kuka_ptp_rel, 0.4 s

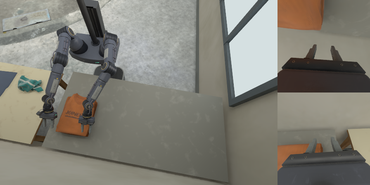R joints -20 84 -58 45 -110 -16 -34, 839 -166 957, 80 -3 -60, -2 -100 3, 49. L joints 7 78 31 44 -98 26 -124, 840 137 958, 80 -3 -60, 1 100 -3, 49. Torso joints 592. Base. Camera 913 522 2069, -38 -1 -92, -12 99 4

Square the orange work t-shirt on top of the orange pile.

R: PTP_REL {A1 -9.20, A2 -9.00, A3 -6.11, A4 12.63, A5 -6.13, A6 -14.88, A7 4.15}
R: GRIP(79.8)
L: PTP_REL {A1 2.16, A2 -11.00, A3 6.62, A4 11.59, A5 12.13, A6 15.25, A7 -8.88}
L: GRIP(81.5)
